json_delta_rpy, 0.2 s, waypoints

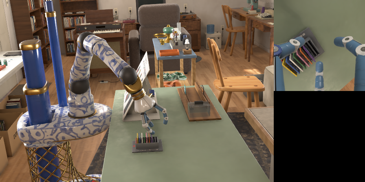R 404 -472 90, 41 -4 -91, 38 -90 20, 66, tips 0 -41 147, 36 20 146, -36 21 147. Base. Camera 221 -1841 721, 8 94 -32, 99 -10 -6

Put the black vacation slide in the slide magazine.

{"arm": {"position": {"x": 25.5, "y": 37.0, "z": 13.7}, "rotation": {"roll": 0.4, "pitch": 0.2, "yaw": 0.0}, "thumb": {"thumb_x": 0.0, "thumb_y": 0.2, "thumb_z": 0.0}, "index": {"index_x": 0.4, "index_y": 0.0, "index_z": 0.0}, "middle": {"middle_x": -0.5, "middle_y": 0.4, "middle_z": 0.1}}, "base": {"forward": 0.0, "left": -0.2, "turn_left": 0.0}}
